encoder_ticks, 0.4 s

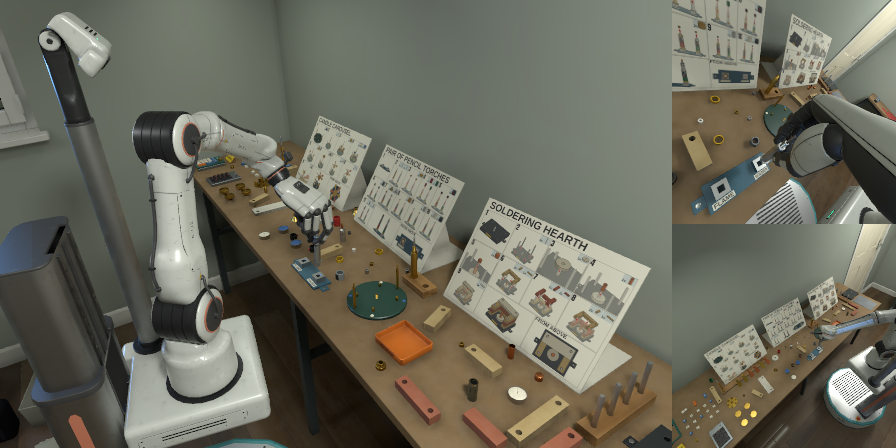R joints -58 5 113 -64 88 91, 412 309 155, 1 0 -100, 72 -69 1, 7, tips 21 51 177, 34 84 178, 9 75 177, -14 61 80, -31 59 72. Torso joints 457. Base. Camera 162 -839 827, 23 85 -48, 95 -30 -7
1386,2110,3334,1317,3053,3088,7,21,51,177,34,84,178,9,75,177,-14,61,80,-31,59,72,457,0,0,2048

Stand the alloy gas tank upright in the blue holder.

1385,2124,3350,1332,3019,3119,0,22,59,174,32,76,176,9,74,177,-14,61,80,-31,59,72,457,0,0,2048
